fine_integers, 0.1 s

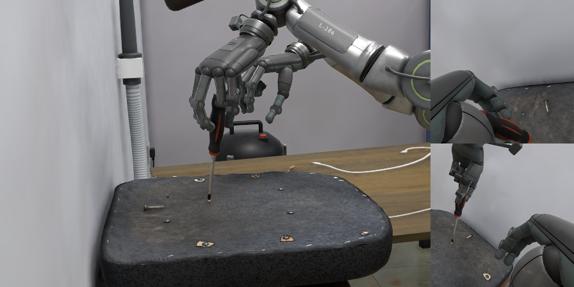R 829 -82 374, 27 41 -87, 70 54 47, 44, tips 18 24 148, 28 86 149, 8 86 149, -12 48 79, -26 47 71. L 881 177 407, 8 5 -100, -66 -74 -9, 30, tips 16 -31 148, 29 -78 149, 7 -81 149, -12 -51 67, -26 -50 61. Camera 677 1450 672, 16 -96 -23, -99 -15 -4
82872,-8238,37425,12631,26925,7728,4420,1798,2446,14779,2829,8646,14868,758,8645,14911,-1156,4810,7856,-2558,4661,7114,88112,17667,40729,-28683,10923,-865,3010,1645,-3147,14787,2877,-7796,14879,750,-8079,14899,-1161,-5111,6700,-2618,-4998,6088

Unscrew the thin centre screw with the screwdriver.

82897,-8216,37367,12631,26924,7712,4428,1785,2427,14779,2827,8650,14866,761,8708,14837,-1159,4818,7785,-2536,4662,7117,89459,18221,41003,-25271,17442,-766,3548,1691,-2886,14787,2877,-8092,14881,748,-8206,14902,-1162,-4854,7307,-2520,-4746,6756
